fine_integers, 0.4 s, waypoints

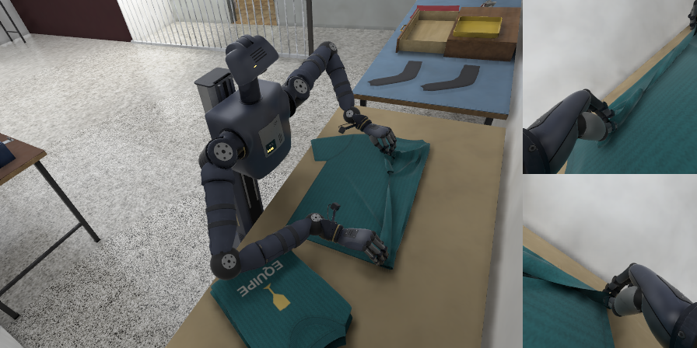R 592 -126 36, 71 9 -70, 69 8 71, 0, tips 14 42 123, 22 55 127, 4 56 125, -13 54 123, -29 56 110. L 424 352 36, 56 -13 -82, -80 19 -57, 0, tips 16 -42 124, 22 -55 127, 4 -52 125, -13 -54 122, -29 -57 111. Base. Camera 751 -745 942, -52 54 -66, 79 59 -15
59170,-12587,3638,16609,18707,7883,0,1366,4160,12329,2191,5503,12667,395,5552,12515,-1305,5382,12260,-2945,5551,11017,42375,35155,3593,-16595,21118,-6639,0,1555,-4160,12405,2192,-5482,12659,431,-5231,12479,-1335,-5365,12245,-2934,-5667,11077,0,0,0

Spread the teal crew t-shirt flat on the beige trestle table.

59203,-12575,3607,16684,18779,7794,4337,1492,1783,12464,2085,7559,12541,394,7494,12528,-1236,7497,12136,-2749,7693,10935,42329,35237,3583,-16738,21009,-6551,4308,1517,-1823,12475,2125,-7526,12523,397,-7427,12472,-1250,-7505,12175,-2808,-7595,10955,0,1,-9
